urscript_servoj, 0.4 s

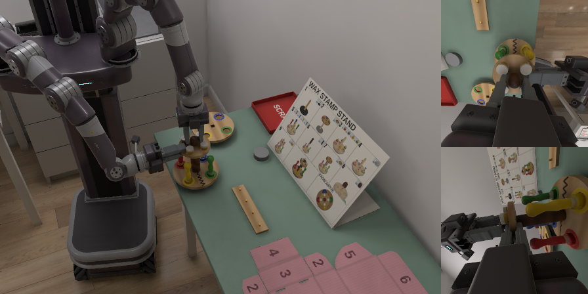R joints -45 98 2 48 -64 -75 118, 338 367 148, -26 96 0, -1 0 -100, 11. L joints 40 23 34 103 0 21 -35, 325 408 187, 0 0 -100, 9 -100 0, 35. Torso joints 874. Base. Camera 1444 370 1279, -70 8 -71, 11 99 0
servoj([-0.7911, 1.7149, 0.0389, 0.8414, -1.1090, -1.3133, 2.0589]) # right
rq_move(225) # right
servoj([0.6898, 0.3972, 0.5903, 1.7907, -0.0007, 0.3617, -0.6027]) # left
rq_move(161) # left
set_torso([0.874])
set_base([0.000, 0.000, 0.0000])

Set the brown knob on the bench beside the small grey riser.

servoj([-0.7911, 1.7149, 0.0389, 0.8415, -1.1094, -1.3126, 2.0597]) # right
rq_move(255) # right
servoj([0.6872, 0.3975, 0.5903, 1.7918, -0.0122, 0.3598, -1.4890]) # left
rq_move(255) # left
